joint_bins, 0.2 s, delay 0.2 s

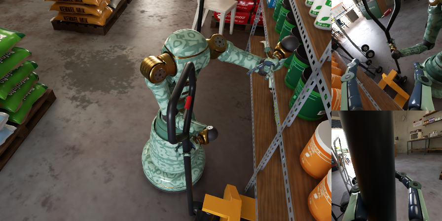R joints 15 -10 -12 104 75 95 -17, 363 -240 853, 6 -100 6, -99 -7 -11, 13, tips 0 -12 97, 0 12 97. L joints 64 46 -10 115 -62 90 -138, 353 122 1078, 6 -89 -45, -89 16 -43, 83, tips 0 50 96, 0 -49 97. Torso joints 269. Camera 760 -556 1645, -57 37 -73, 54 84 0

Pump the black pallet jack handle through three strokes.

141 123 128 107 124 132 131 37 128 127 128 128 128 128 128 128 128 128 128 128 128 255 128 128 128 128 128 128 128
